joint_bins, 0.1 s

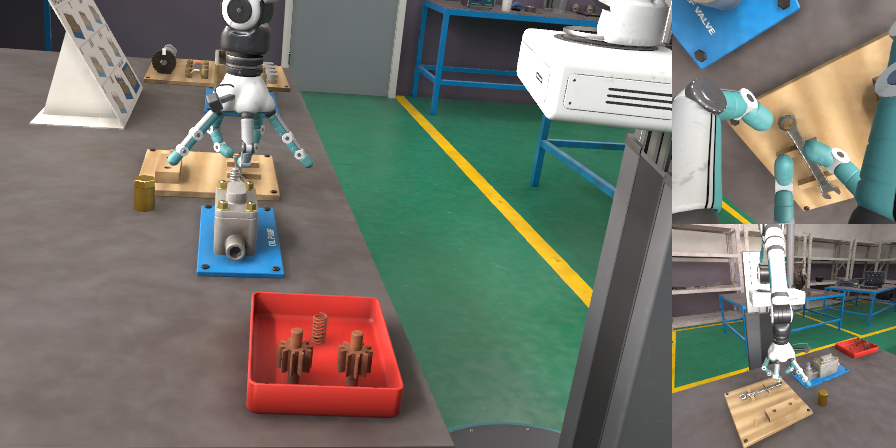R joints 7 49 98 0 33 61, 600 -68 59, 0 0 -100, 37 -93 0, 37, tips 0 -28 132, 113 -36 129, 15 21 131, -15 21 132, -109 -35 133. Torso joints 715. Camera 346 1198 441, 6 -94 -35, -99 -10 9

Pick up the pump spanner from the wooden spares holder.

129 132 126 131 126 129 65 128 128 128 128 128 128 128 128 128 128 128 128 128 128 128 128
